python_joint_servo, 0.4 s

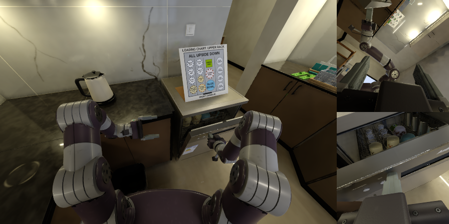R joints 26 17 48 113 -28 -61 1, 478 -288 767, 88 3 -48, 3 -100 -1, 0. L joints 17 21 28 110 -99 -95 144, 405 67 953, 12 -99 3, 53 9 84, 94. Torso joints 535. Base. Head 0 43. Camera 24 0 1416, 73 0 -68, 0 -100 0
right.servo_j([0.448, 0.300, 0.846, 1.979, -0.490, -1.059, 0.016])
right.gripper.move(0.000)
left.servo_j([0.303, 0.362, 0.482, 1.911, -1.727, -1.661, 2.518])
left.gripper.move(0.094)
torso.move(0.535)
base.move(0.000, 0.000, 0.000)
head.move(0.001, 0.751)

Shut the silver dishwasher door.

right.servo_j([0.266, 0.392, 0.763, 1.795, -0.340, -0.966, 0.071])
left.servo_j([0.303, 0.363, 0.482, 1.910, -1.728, -1.662, 2.518])
